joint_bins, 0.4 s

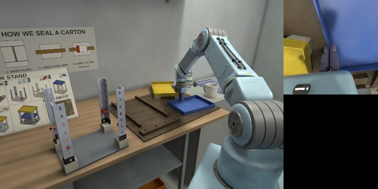R joints 57 61 11 72 -34 56 -113, 454 -508 27, -5 -7 -100, -86 50 1, 2. Torso joints 579. Base. Camera 90 480 480, 52 -77 -38, -83 -56 -1

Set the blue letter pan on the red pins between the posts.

127 121 128 130 128 134 126 0 128 128 128 128
